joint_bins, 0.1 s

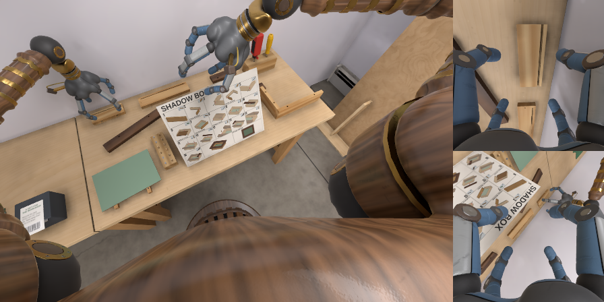R joints 64 100 -85 135 99 -42 47, 554 -52 365, 24 67 -71, 83 23 50, 109, tips 0 -64 179, 65 0 179, 0 64 179, -64 0 179. L joints 52 77 -89 79 74 -85 -95, 788 417 90, 6 2 -100, 52 85 5, 139, tips 0 79 179, 80 0 179, 0 -80 179, -80 0 179. Torso joints 324. Base. Camera 96 -15 745, 40 -11 -91, -26 -97 0

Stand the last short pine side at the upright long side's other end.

128 128 128 128 128 128 128 142 128 128 128 128 128 128 128 128 128 128 128 128 127 126 127 126 126 130 127 182 128 128 128 128 128 128 128 128 128 128 128 128 128 128 128 128
